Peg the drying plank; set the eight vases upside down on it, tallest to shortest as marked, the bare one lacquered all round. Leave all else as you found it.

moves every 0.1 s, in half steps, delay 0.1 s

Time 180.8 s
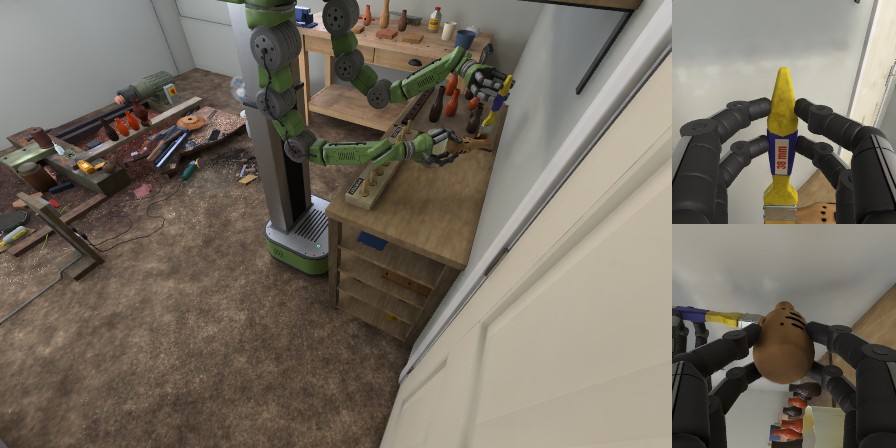C549 R599635452598500517504597477032t518476646i518524646m482523645r482476646e468650473 L624595461524501403403499476015t519514646i518483646m482481645r482516646e548634547

R498498501392498480500i506456475m506458476r506542478 Li502543472m502543472r502459474
R498498501392500480500i506456475m506458476r506542478 Li502543472m502543472r502459474
R498498501394498479500i506456475m506458476r506542478 Li502543472m502543472r502459475
R498496501395498481500i506456475m506458476r506542478 Li502543472m502543472r502459474
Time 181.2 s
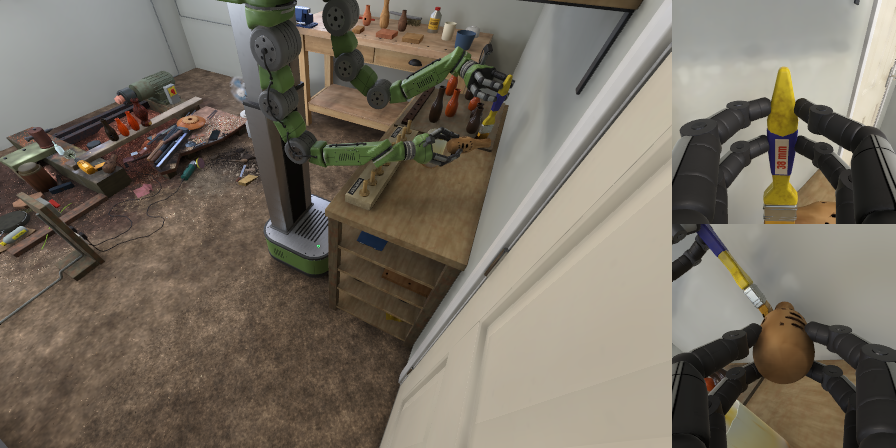C549 R599636452598500518515549414032t518476646i518524646m482523645r482476646e469651473 L624595462524500403403499476015t519514646i518483646m482481645r482516646e548634548

R498498501393500482500i506456475m506458476r506542478 Li502543472m502543472r502459474
R498498501392498480500t499530487i506456475m506458476r506542478 L497500502i502543472m502543472r502459474
R498500501394498479500i506456475m506458476r506542478 Li502543472m502543472r502459474
R498498501394498479500i506456475m506458476r506542478 L497500499i502543472m502543472r502459475
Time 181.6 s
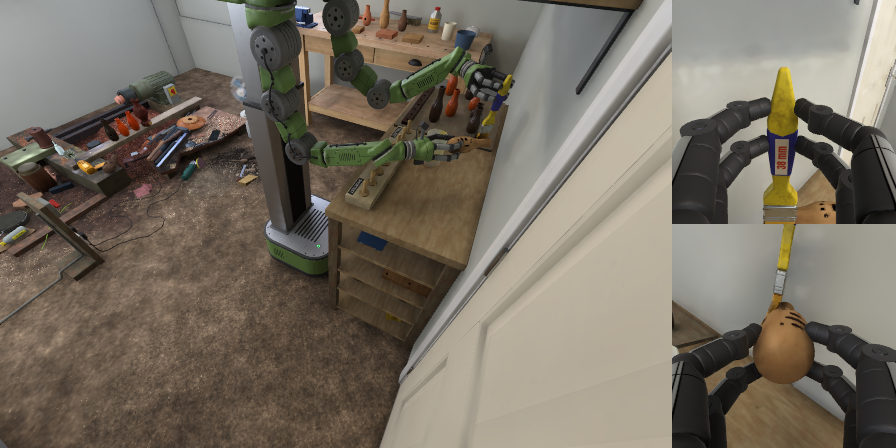C549 R599635452598500518518470406032t518476646i518524646m482523645r482476646e469652473 L624595462524500403403499476015t519514646i518483646m482481645r482516646e547634548

R498498501392498480500t498530486i506456475m506458476r506542478 Li502543472m502543472r502459475
R498498501392498480500i506456475m506458476r506542478 Li502543472m502543472r502459474
R498496501394498479500i506456475m506458476r506542478 Li502543472m502543472r502459474
R497498502394500479500i506456475m506458476r506542478 L497498499i502543472m502543472r502459475
